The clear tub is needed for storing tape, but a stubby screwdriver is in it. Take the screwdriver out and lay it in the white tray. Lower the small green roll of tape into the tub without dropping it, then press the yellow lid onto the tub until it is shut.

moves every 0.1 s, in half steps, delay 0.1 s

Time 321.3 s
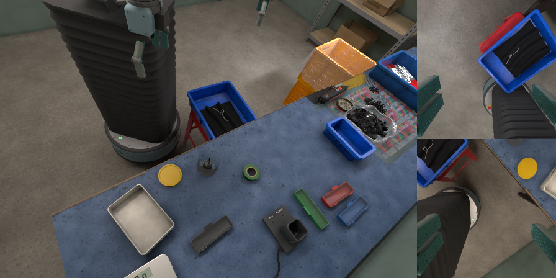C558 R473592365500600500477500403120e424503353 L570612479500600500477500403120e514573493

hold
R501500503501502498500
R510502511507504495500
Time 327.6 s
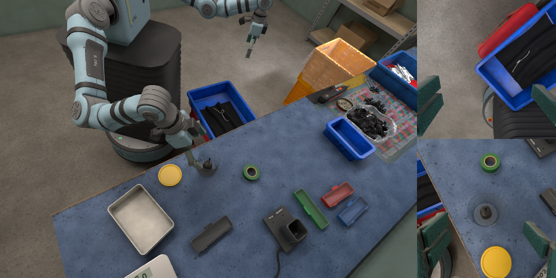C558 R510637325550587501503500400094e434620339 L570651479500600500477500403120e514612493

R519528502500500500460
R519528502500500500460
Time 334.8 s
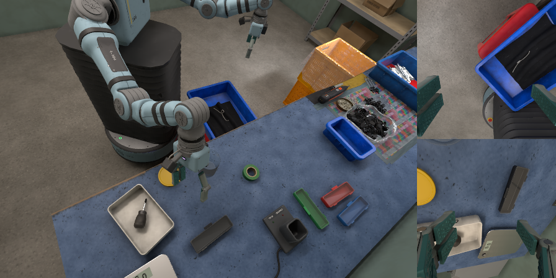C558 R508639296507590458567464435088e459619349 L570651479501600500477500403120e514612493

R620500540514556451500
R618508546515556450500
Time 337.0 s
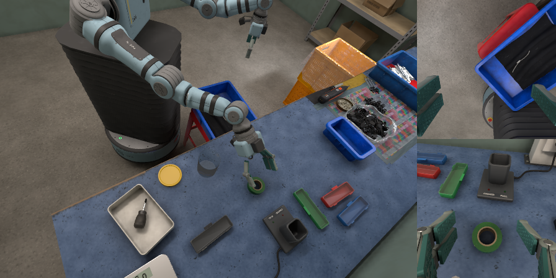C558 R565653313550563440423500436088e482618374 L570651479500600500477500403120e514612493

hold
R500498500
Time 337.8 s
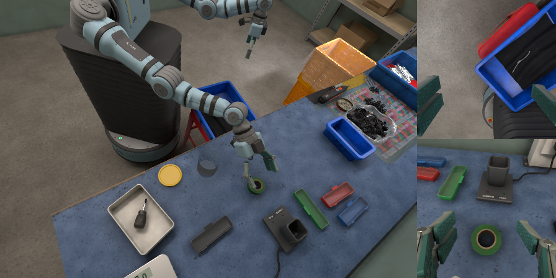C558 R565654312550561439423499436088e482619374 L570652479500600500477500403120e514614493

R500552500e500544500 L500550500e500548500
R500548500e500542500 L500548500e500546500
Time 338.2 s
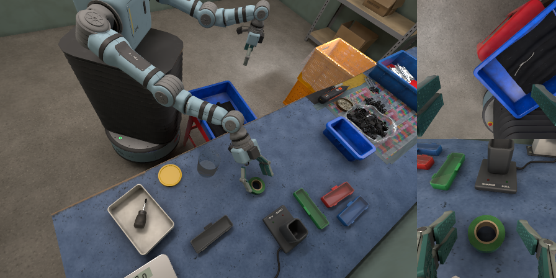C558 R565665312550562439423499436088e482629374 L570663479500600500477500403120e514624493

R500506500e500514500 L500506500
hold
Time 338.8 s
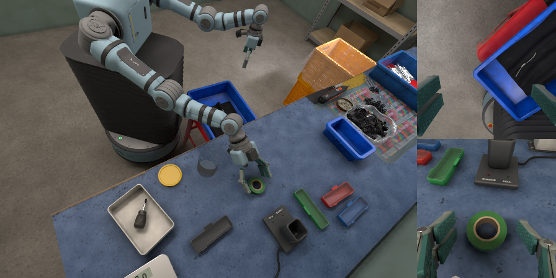C558 R565667312550561439423499436088e482633374 L570666479500600500477500403120e514627493

R498514499501502498460
R498510499
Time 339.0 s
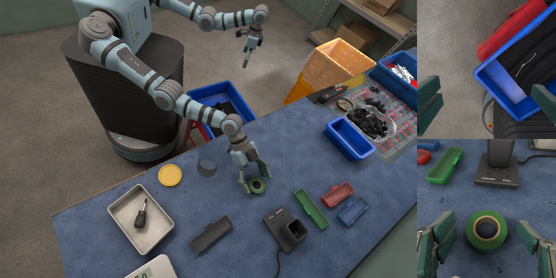C558 R565668312550561439423500437088e482633374 L570666479500600500477500403120e514627493

hold
hold
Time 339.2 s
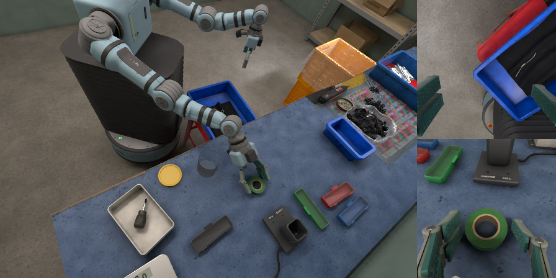C558 R565669312550561439423500437066e482633374 L570666479500600500477500403120e514627493

hold
hold
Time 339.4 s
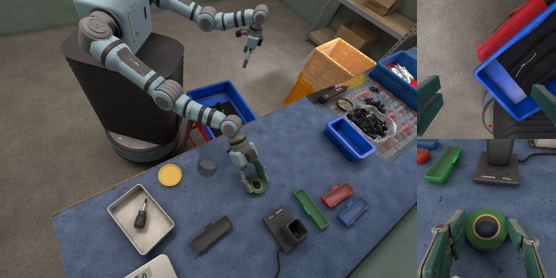C558 R565669312550561439423500437060e482633374 L570666479500600500477500403120e514627493

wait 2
R500498500 L500496500
R500486500e500482500 L500484500e500486500
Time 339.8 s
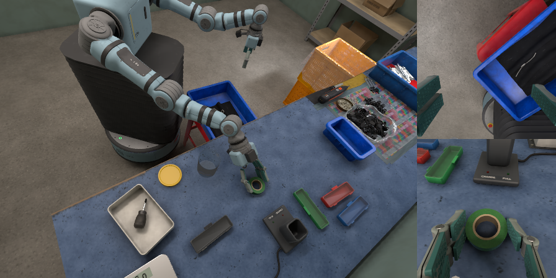C558 R565669312550561439423500437060e482633374 L570666479500600500477500403120e514627493

R500466500e500464500 L500468500e500468500
R499448502e500454500 L499452502e500454500
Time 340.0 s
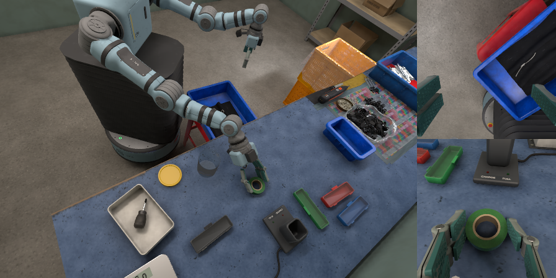C558 R565668312550561439423500437060e482632374 L570664479500600500477500403120e514626493

R497444501e500456500 L497444501e500450500
R499448502e500456500 L500448500e500452500
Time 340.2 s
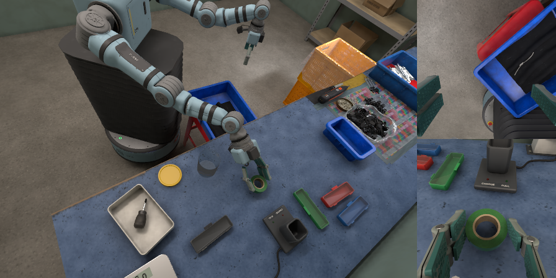C558 R565663312550561439423500437060e482627374 L570659479500600500477500403120e515621493

R500452500e500454500 L500452500e500454500
R500456500e500456500 L500458500e500456500
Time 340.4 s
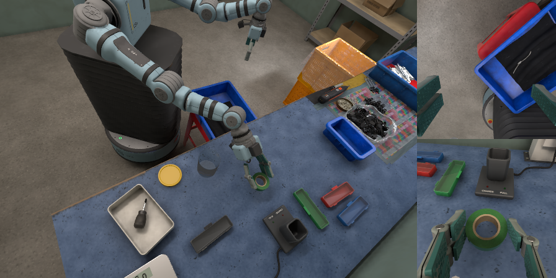C558 R565657312550561439423500437060e482622374 L570653479501600500477500403120e515616493

R500458500e500456500 L500458500e500458500
R500466500e500456500 L498466499e498462499
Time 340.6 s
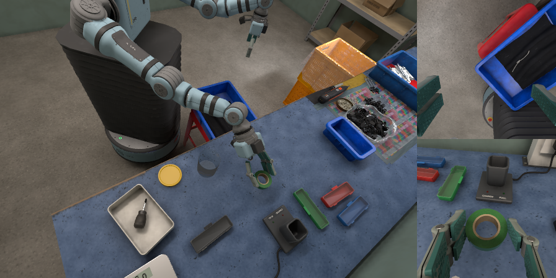C558 R565652312550561439423500437060e482617374 L570649479500600500477500403120e515611493

R499480502e500468500 L498480499e497476501
Re502488501 L500494500
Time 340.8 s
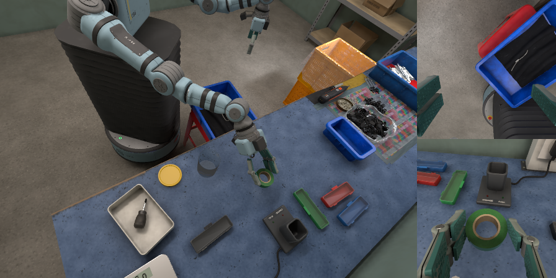C558 R565648312550561439423500437060e482613374 L570645479500600500477500403120e515607493

hold
hold
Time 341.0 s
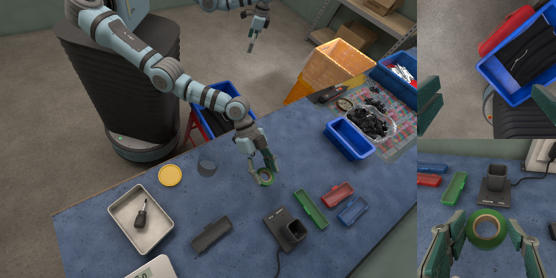C558 R565647312550561439423500437060e482611374 L570644479500600500477500403120e514605493

hold
R497498501499498502500
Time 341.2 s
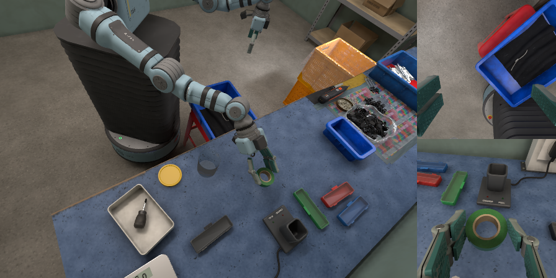C558 R565647312550561439423500437060e482611374 L570644479500600500477500403120e514606493

R489496519496486513500
R479496539490472526500
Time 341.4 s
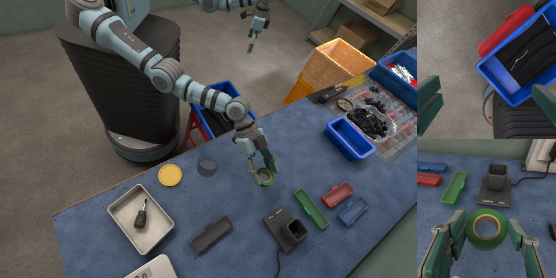C558 R565647313550562439423500436060e482611374 L570644479500600500477500403120e514606493

R469500554485458541500
R465506563480446555500
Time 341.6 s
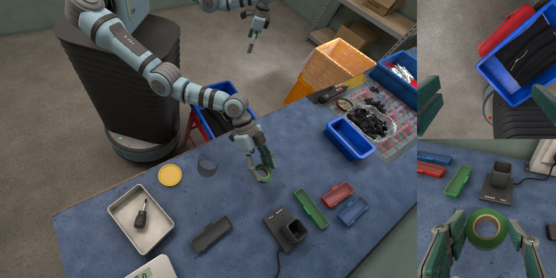C558 R563647317550564442430491429060e479618374 L570644479500600500477500403120e514606493

R465510563478438560500
R470514557477436562500
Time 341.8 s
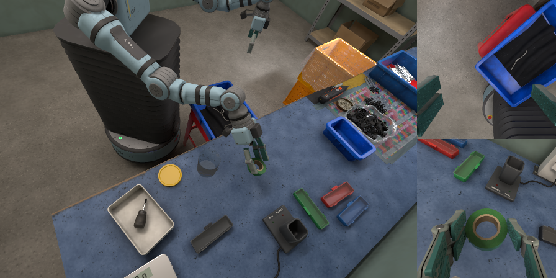C558 R559647323548569447449473418060e477622376 L570644479500600500477500403120e514606493

R473516551479436563500
R473516547478436565500
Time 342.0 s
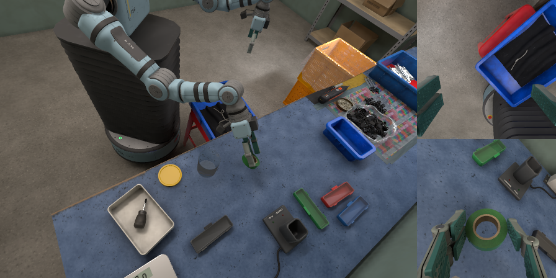C558 R556648329544575451477457413060e477624378 L570644479500600500477500403120e514606493

R475518543477438562500
R476518542477438562500
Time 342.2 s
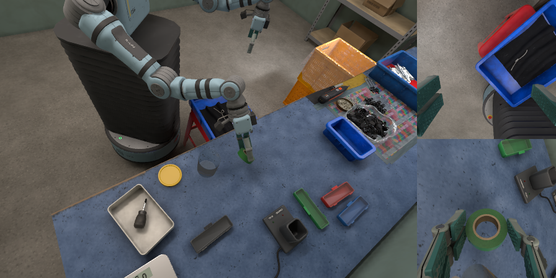C558 R553650334537581454509448415060e478624380 L570644479500600500477500403120e514606493

R476518540477438562500
R477518538477438562500
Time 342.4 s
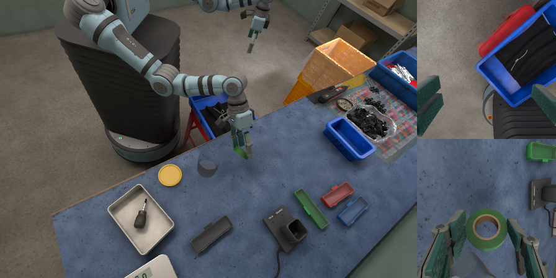C558 R550652339529584454540446426060e480624383 L570644479500600500477500403120e514606493

R478522536478436565500
R479522534478436565500
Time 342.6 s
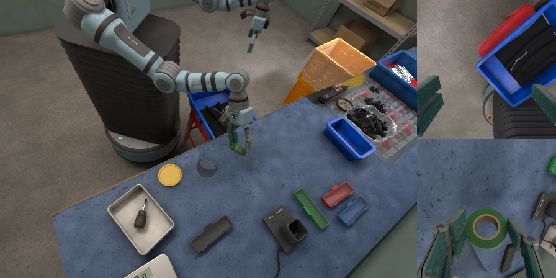C558 R548654343520586453566452442060e481623386 L570644479500600500477500403120e514606493

R480520532477436562500
R482520529477440558500
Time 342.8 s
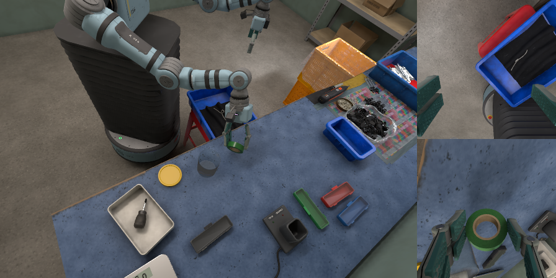C558 R546657346511585449587467464060e483622390 L570644479500600500477500403120e514606493

R487526523483454545500
R492530516490468531500
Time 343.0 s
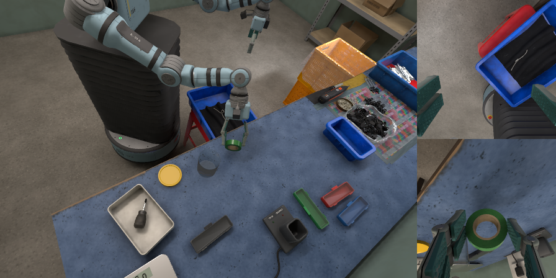C558 R544659349505583444598486488060e483623394 L570644479500600500477500403120e514606493

R494530508494482517500
R498526504
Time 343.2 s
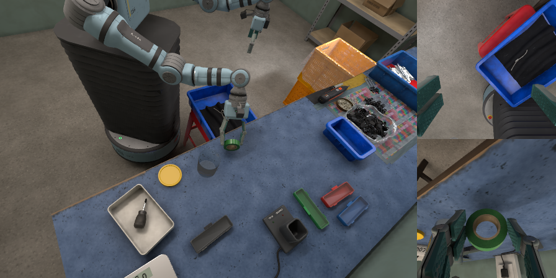C558 R543662351502580441600498500060e483623396 L570644479500600500477500403120e514606493

R499514502
hold
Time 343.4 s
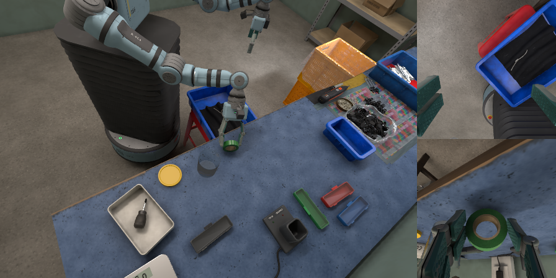C558 R543665351501580440600501503060e483624397 L570644479500600500477500403120e514606493

hold
hold
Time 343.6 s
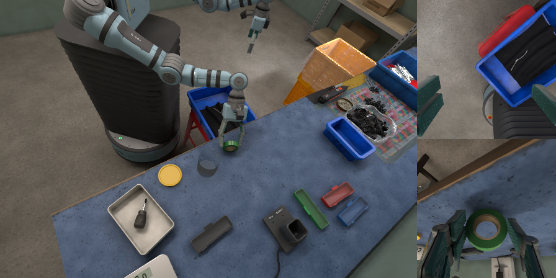C558 R543666352501580440600501503060e483624397 L570644479500600500477500403120e514606493

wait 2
R500500500500500500510
R500500500500500500506
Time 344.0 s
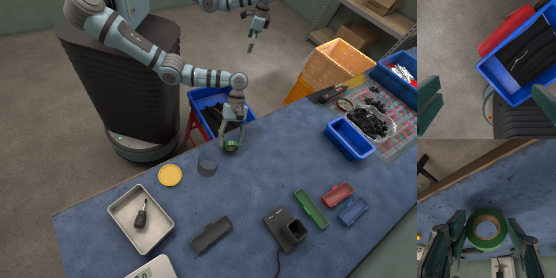C558 R543666351501580440600500503060e483624397 L570644479500600500477500403120e514606493

hold
hold
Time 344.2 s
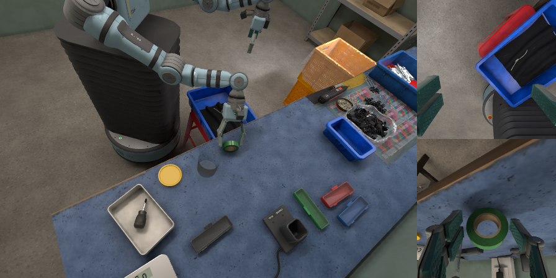C558 R543666351501580440600501503067e483624397 L570644479500600500477500403120e514606493

R499488502500500500515
R500470504
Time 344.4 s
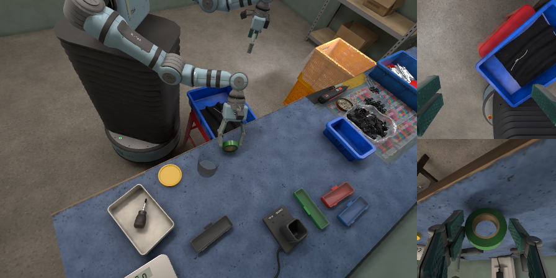C558 R543666351501580440600501503066e483624397 L570644479500600500477500403120e514606493

R499452506501500498519
R500434509
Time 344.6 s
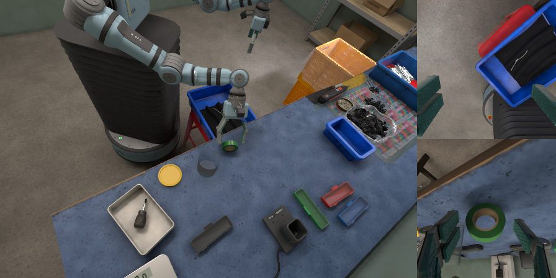C558 R543661352502580440600500503086e483624397 L570644479500600500477500403120e514606493

R499436506507516495500
R498454499519540485500
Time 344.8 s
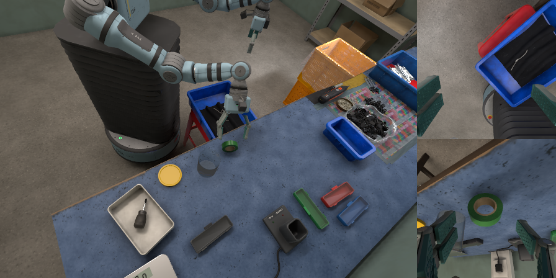C558 R543654353502581441600498502086e484623398 L570644479500600500477500403120e514606493

R497474492528560474500
R496490489535570468500
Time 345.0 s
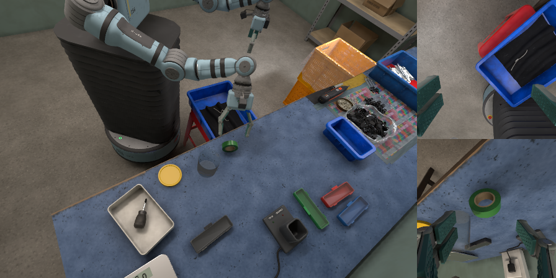C558 R543650353499585447598491484086e486618395 L570644479500600500477500403120e514606493

R497498488538572467500
R500500487539576465500
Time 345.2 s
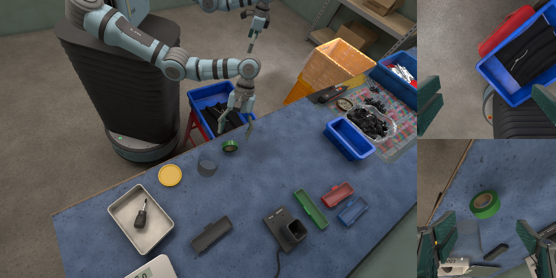C558 R543650352498591459589483457086e487613391 L570644479500600500477500403120e514606493

R499498488539576465500
R499498488540574464500
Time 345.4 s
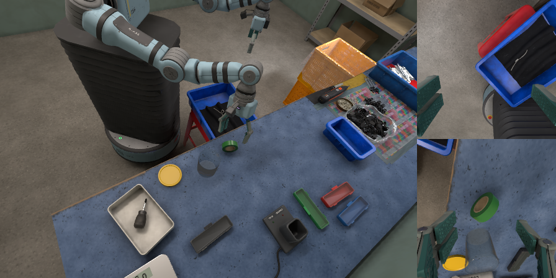C558 R543650350500596473571481432086e487610385 L570644479500600500477500403120e514606493

R500500487539574465492
R500502487539574465500
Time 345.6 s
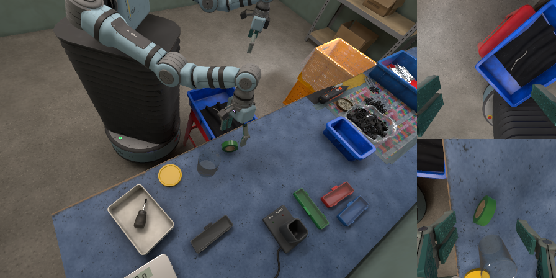C558 R543649349508599485547483413086e485610380 L570644479500600500477500403120e514606493

R499500488534564470472
R500500491527546477500
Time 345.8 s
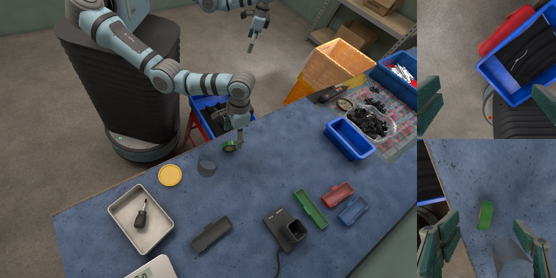C558 R543650348517598495521491403076e482613375 L570644479500600500477500403120e514606493

R500500496516528485500
R499500497507512495500
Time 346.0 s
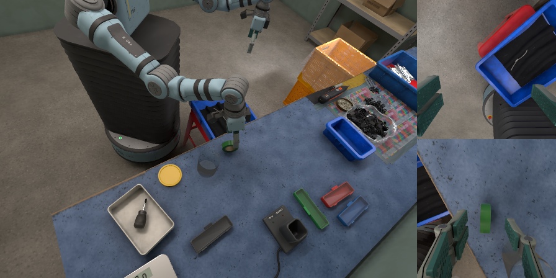C558 R543649347524597500506498400056e478615371 L570644479500600500477500403120e514606493

hold
R500500500
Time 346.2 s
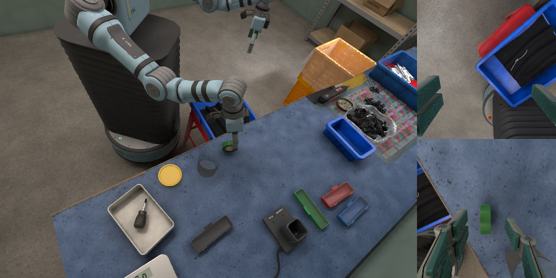C558 R543650347526597501502500400056e477617370 L570644479500600500477500403120e514606493

hold
R499512502500500500490
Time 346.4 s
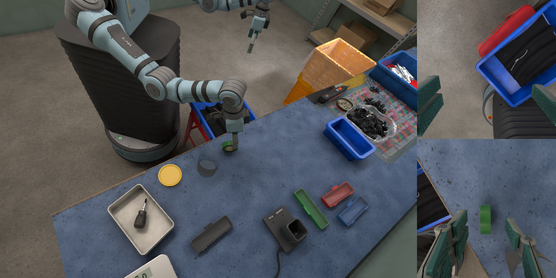C558 R543650347526597501503500400056e477616370 L570644479500600500477500403120e514606493

R501534503
R502546501501500498481
